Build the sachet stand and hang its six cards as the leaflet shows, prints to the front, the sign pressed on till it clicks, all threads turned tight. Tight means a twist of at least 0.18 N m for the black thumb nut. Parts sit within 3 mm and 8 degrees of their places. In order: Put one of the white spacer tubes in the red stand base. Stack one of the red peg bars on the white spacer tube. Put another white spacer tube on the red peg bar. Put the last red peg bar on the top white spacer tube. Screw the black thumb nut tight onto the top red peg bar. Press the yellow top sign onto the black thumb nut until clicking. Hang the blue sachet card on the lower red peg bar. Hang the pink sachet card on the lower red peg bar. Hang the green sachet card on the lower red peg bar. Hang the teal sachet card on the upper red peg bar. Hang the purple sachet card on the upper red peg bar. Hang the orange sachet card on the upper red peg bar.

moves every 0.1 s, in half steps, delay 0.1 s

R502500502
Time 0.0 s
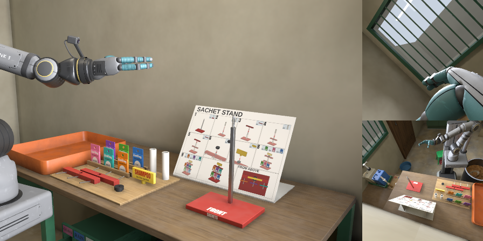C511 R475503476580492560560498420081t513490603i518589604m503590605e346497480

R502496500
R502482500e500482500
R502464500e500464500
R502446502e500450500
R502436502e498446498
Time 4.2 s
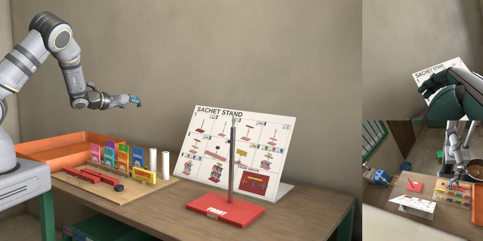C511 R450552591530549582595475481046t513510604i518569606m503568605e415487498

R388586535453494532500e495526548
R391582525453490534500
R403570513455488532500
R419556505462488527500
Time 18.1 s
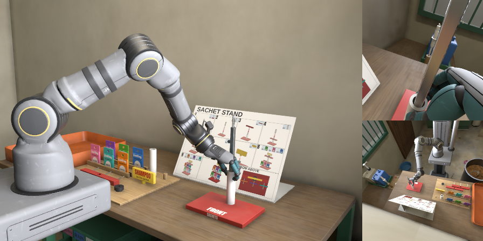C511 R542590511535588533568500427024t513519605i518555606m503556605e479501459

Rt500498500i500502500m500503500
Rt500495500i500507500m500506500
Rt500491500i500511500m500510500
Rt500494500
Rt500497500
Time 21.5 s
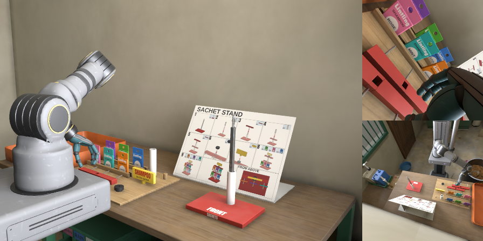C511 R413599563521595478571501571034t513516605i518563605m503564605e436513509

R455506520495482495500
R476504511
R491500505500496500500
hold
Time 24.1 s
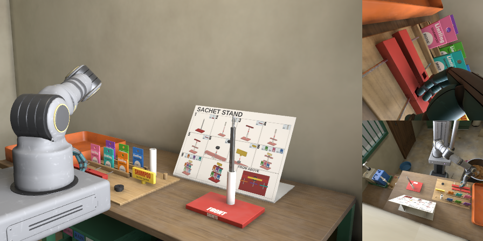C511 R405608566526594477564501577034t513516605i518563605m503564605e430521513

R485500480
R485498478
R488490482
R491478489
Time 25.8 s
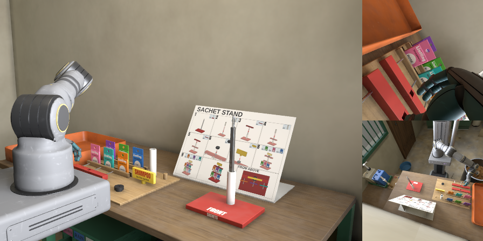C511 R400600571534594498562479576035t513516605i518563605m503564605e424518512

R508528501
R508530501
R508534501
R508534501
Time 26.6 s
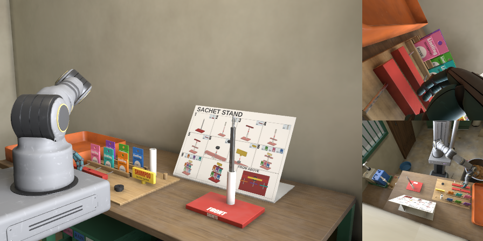C511 R401611572534594497563479575035t513516605i518563605m503564605e422525514

hold
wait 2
Rt500506500i500495500m500495500
R502500498
Rt500506500i500495500m500495500
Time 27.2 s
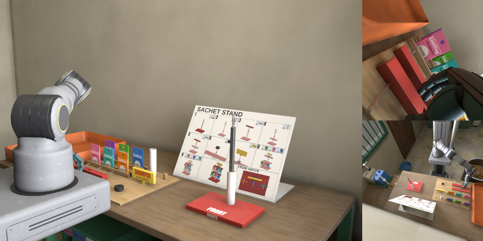C511 R401611572534594497563479575030t513519605i518561605m503561605e422525514

R502500500500502500500t500506500i500495500m500495500
R502500500t500500499i500495500m500499500
Rt500505498i500497499m500499499
Rt501512496i499494498m500497498
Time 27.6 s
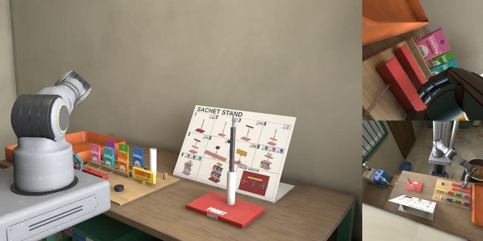C511 R401611572534594497563479575024t513521605i518557606m503558606e422525514

Rt502519495i499491497m500495498
Rt502518495i499490497m501494498
hold
R502490498i500489497
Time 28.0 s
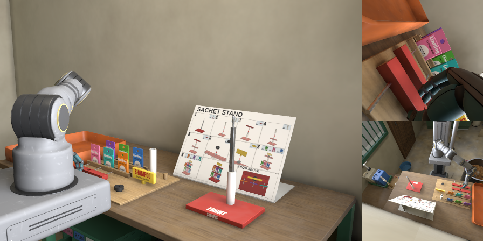C511 R402611572534594497563479575022t513523604i517557605m504558605e422525514

R502474498
R504456499
R508444497
R524438489498500502500
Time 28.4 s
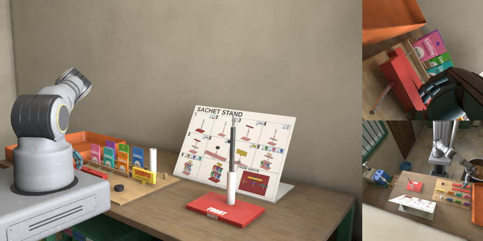C511 R402606571534594497563479575021t513523604i518557605m504557605e423521513

R549434481493500505500
R575426470487500508500e579428469
R596418461482500510500
R609410457482498510500
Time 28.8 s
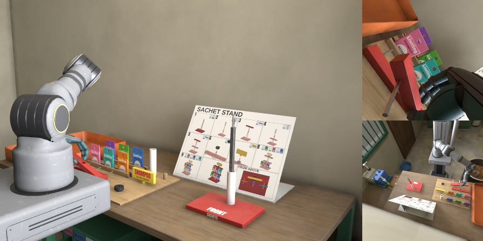C511 R412594567530595492564486576020t513524604i518557605m504556604e435510508

R618408452483498508500
R620410450485498506500m500497500
R622412449487500506500e569422401
R622414449489500507500
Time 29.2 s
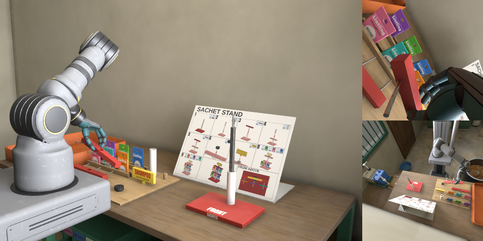C511 R432579559526595484563496577020t513524604i518557605m504556605e449494494

R624416449489500505500
R622416449492500503500
R623418447492500503500e516446387
R625418447494500503500e509456390
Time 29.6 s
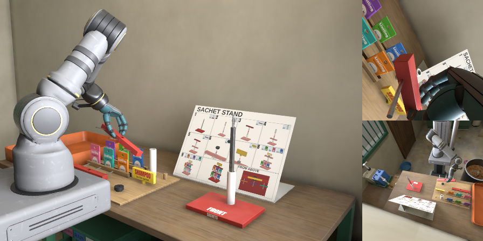C511 R452565551524595479563501578020t513524604i518557605m504556605e455483474

R627420447e503464393
R627420447e498472401
R625422445e499482407
R627422445502498498500
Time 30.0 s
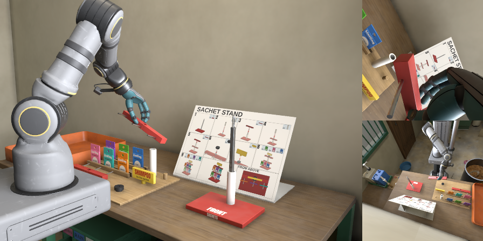C511 R473551542522595477563504578020t513524604i518557605m504556605e456478457

R627424445505498497500
R629426443507500495500
R631432442507500495500
R634442440509500493500
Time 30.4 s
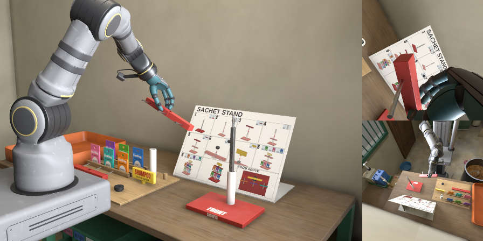C511 R495539533524595481562500578020t513524604i518557605m504556605e458479443

R636454438511500491500
R638470437516500490500
R638486437518500490500
R631502442518498490500
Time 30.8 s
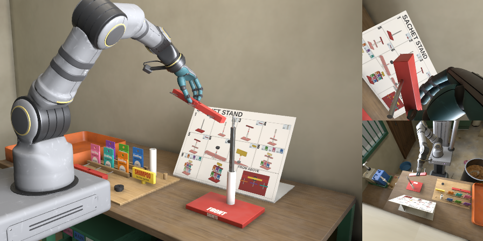C511 R518533523529595489562491578020t513524604i518557605m504556605e463485433

R614512449516498490500
R590518460513500492500
R567516471511500493500
R543512482t498516495i500487496m499500499
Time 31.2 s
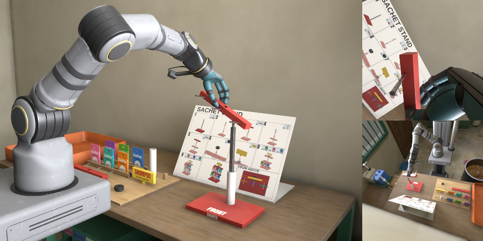C511 R534535516533594497561482577020t518523604i517558606m504554604e467490427

R525508491t495516495m500499499
hold
hold
hold
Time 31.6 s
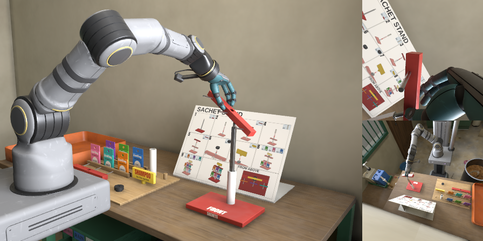C511 R537536514533594498561480577020t516523604i518557606m504553604e468492426

hold
R500500502
R496500497
R495500495
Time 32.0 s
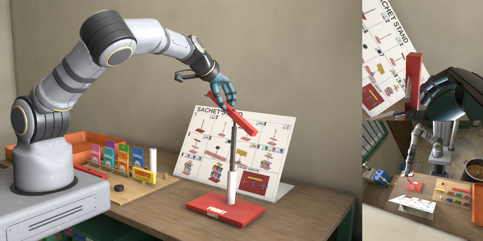C511 R537536514533594498561480577019t514523604i518557606m504553604e467492426

R495500495
R495498495500498498500
R492496497499498496500
R494490499495496489500
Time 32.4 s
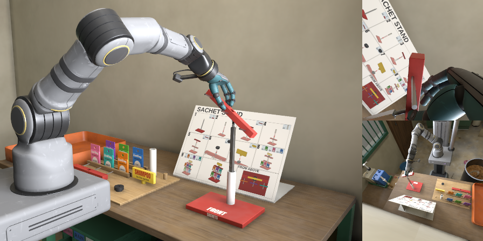C511 R536536512534594498560480577019t511523604i519557605m504553604e466491424

R494484501490494484500
R495482505487490478500t503515496i499488496
R497486506485490476500t505516496i499487496m500498500
R499494508484490473500
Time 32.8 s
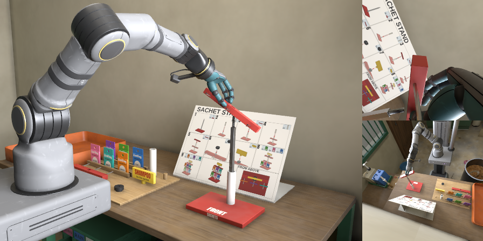C511 R536533512545589494554478581018t510525604i519557605m504552604e463488425

R501500510484490471500
R502506512484488471500
R502508512484488471500
R502508512484488471500
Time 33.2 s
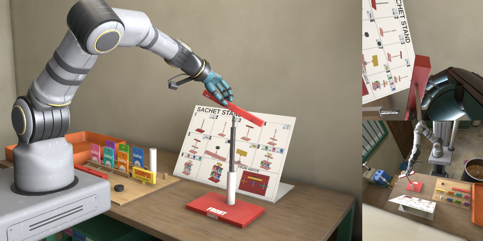C511 R537533514559580489545478586017t511525604i519557605m504551604e461485428

R502508512484490471500
R502508512486490474500t505516495i498486496
R503506508487492478500
R501504506492494485500
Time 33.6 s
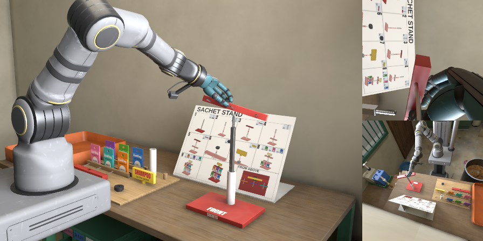C511 R537534515572569487537479591017t512524604i519557605m504551604e461484430

hold
hold
hold
hold
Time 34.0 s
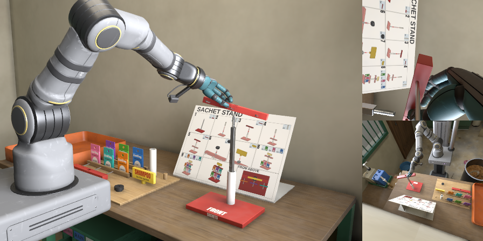C511 R537535516574566486535479591017t513524604i519558605m504551604e461484430

R500502500499506496500
R500504500499512492500
R498506502498518488500
R497504504498518486500
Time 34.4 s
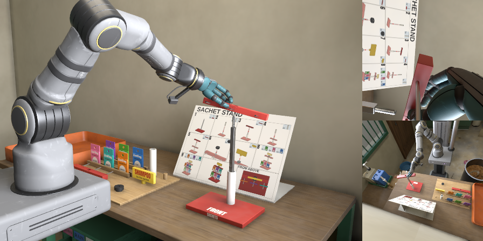C511 R537535515576563482539479590017t513524604i519558605m504551604e462484432

R498506502498520484500
R498506502498520484500
R498506502498520484500
R498506502498518484500e518508529
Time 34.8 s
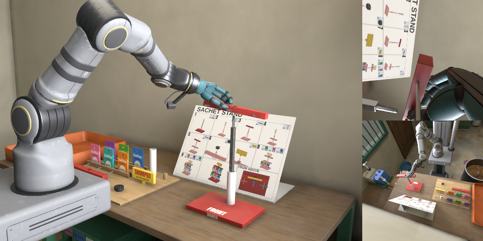C511 R537536515578556472547475585017t513524604i519558605m504551604e464484437

R498506502498518486500
R500506500500516488500
hold
hold
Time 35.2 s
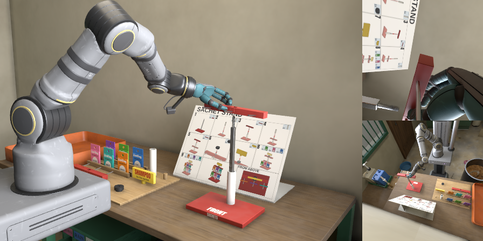C511 R537537515580550465553472580017t513524604i519558605m504551604e467486441

R500500500
hold
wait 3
R498500500
hold
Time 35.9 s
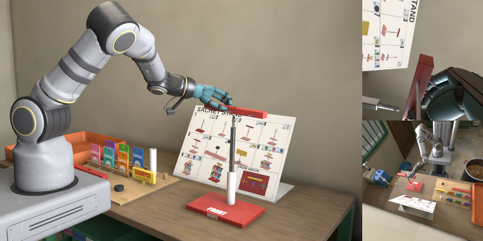C511 R537537515579549465553472580017t513524604i519558605m504551604e467486441

hold
hold
R500500502496500497500
R500502502494500497500t504516495
R499504504493500495500
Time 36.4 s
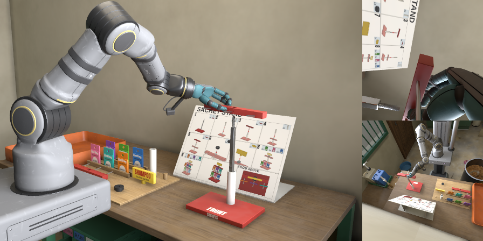C511 R536537515580549464553472580017t513524604i519558605m504551604e467486442

R502506502495498495500
R502510502
R500516502
R500520502498500500500
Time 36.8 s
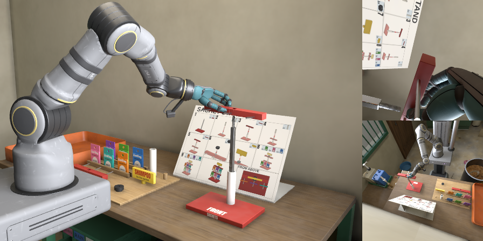C511 R537538516581546463552473581018t515524605i519558605m504551604e468486443

R500522500
R500524498
R500526500e516516502
R500526500
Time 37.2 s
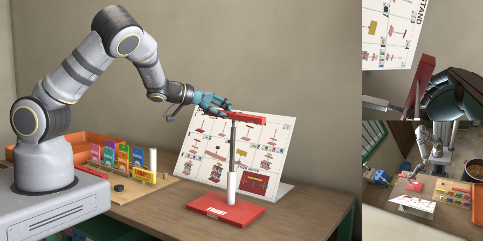C511 R536542516581545463552474581018t515524605i519558605m504551604e469488444

R500528500t501516495
R500528500
R500528502
R500526500
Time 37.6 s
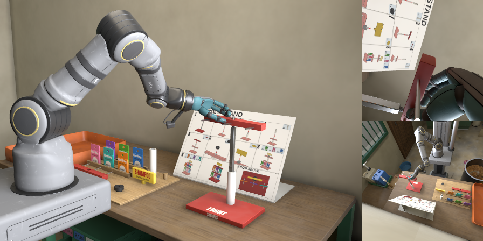C511 R536547516581545463552474581018t515524605i519558605m504551604e472491444

R500524500
R500516500
hold
hold
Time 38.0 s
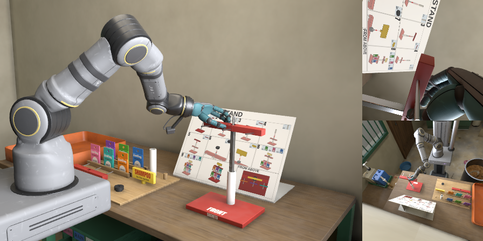C511 R536551516581545463552474581018t514524605i519558605m504551604e473492445

hold
R500516500
R500534500e520522503
R500550500e525532508
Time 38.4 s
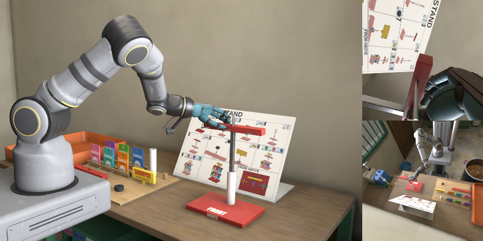C511 R536552516581545463552474582017t514524605i519558605m504551604e474493446

R500556500e527536510
R500560500e526538514
R500560500e524538514
R500560500e524538516
